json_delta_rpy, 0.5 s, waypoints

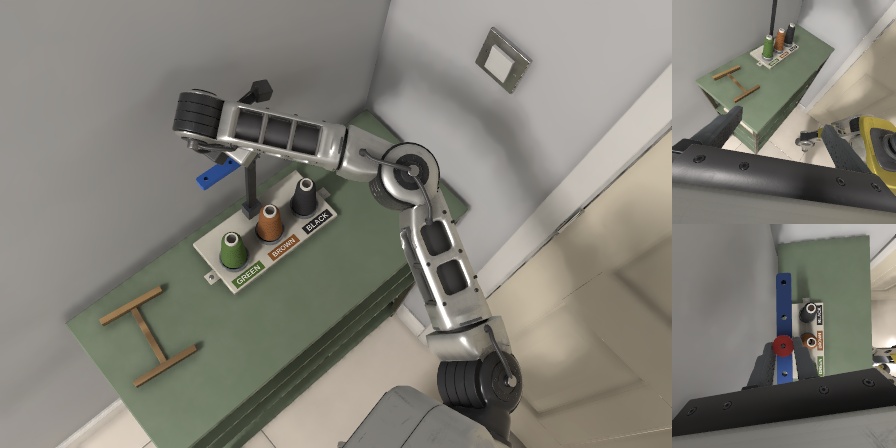R 496 -483 278, -13 -40 -90, -95 32 0, 25. L 409 73 277, -5 -79 -62, -100 3 4, 110. Camera 270 7 1179, 4 -41 -91, -94 -31 10

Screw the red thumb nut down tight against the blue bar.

{"right": {"position": {"x": -0.8, "y": -0.1, "z": 0.0}, "rotation": {"roll": 0.0, "pitch": 0.0, "yaw": -4.4}, "grip": 0.14}, "left": {"position": {"x": -0.4, "y": -0.4, "z": 0.2}, "rotation": {"roll": 0.0, "pitch": 0.0, "yaw": 0.1}}}
